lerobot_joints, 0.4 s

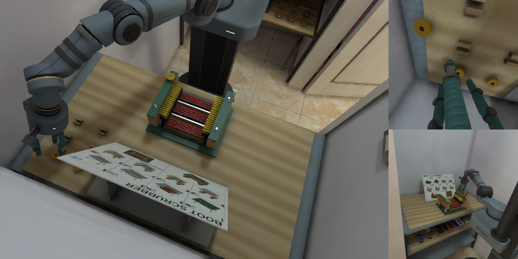R joints 4 21 70 38 -16 56 88, 791 -286 55, 37 -18 -91, -71 57 -40, 58. Torso joints 758. Base. Camera 887 208 838, -40 -11 -91, -37 93 5
{"j1.pos": 4.0, "j2.pos": 21.3, "j3.pos": 69.6, "j4.pos": 38.0, "j5.pos": -15.6, "j6.pos": 56.2, "j7.pos": 87.8, "grip.pos": 46, "t1.pos": 758.0, "forward.pos": 0.0, "left.pos": 0.0, "turn_left.pos": 0.0}

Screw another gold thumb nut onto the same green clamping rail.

{"j1.pos": 4.8, "j2.pos": 20.4, "j3.pos": 70.7, "j4.pos": 36.6, "j5.pos": -15.5, "j6.pos": 55.3, "j7.pos": 87.2, "grip.pos": 46, "t1.pos": 758.0, "forward.pos": 0.0, "left.pos": 0.0, "turn_left.pos": 0.0}
